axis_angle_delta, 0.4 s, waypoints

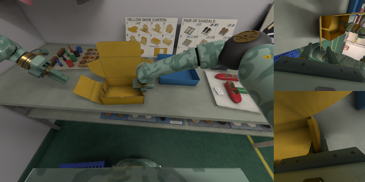R 539 -33 21, 30 1 -95, 4 -100 0, 9. L 493 361 160, -7 -66 -74, -24 -71 66, 48. Base. Head 0 52. Camera 161 0 495, 61 0 -79, 0 -100 0

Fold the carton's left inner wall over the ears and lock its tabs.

right position: -0.1 -0.1 -1.0; rotation: -0.09 -1.00 0.02 2.0; gripper: 0.9
left position: 1.7 0.9 -5.8; rotation: -0.35 0.38 0.86 18.0; gripper: 4.5
base: 0.0 0.0 0.0
head: 0.2 -0.1
